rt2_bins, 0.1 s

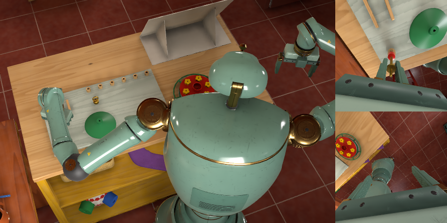R 340 -233 1170, 0 -1 -100, 0 -100 1, 110. L 146 629 898, 0 1 -100, -14 -99 -1, 21. Camera -683 128 2393, 54 5 -84, 12 -99 2

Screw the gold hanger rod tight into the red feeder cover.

0 128 128 128 128 128 128 0 128 127 137 128 128 129 255
